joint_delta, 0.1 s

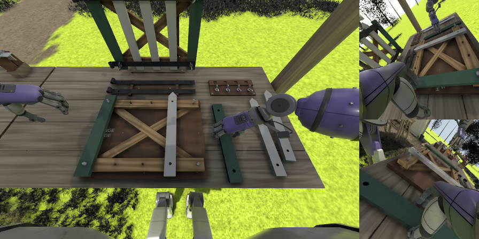R joints 97 71 -110 116 108 -39 -68, 335 -200 848, 1 0 -100, -5 100 0, 61, tips 15 9 125, 21 84 126, 4 85 125, -13 85 122. L joints 87 100 -77 101 128 -61 -73, 352 430 990, 0 0 -100, -50 87 0, 55, tips 15 -12 125, 21 -81 126, 4 -82 126, -12 -82 122. Torso joints 463. Base. Head 0 60. Camera 138 0 1333, 50 0 -87, 0 -100 0

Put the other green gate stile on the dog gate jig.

R512486468486508517484501t499499500i500500500m500500500r500500500 L501501501501500499501500t500501500i500500500r500500500 T499 B500500500 E500499
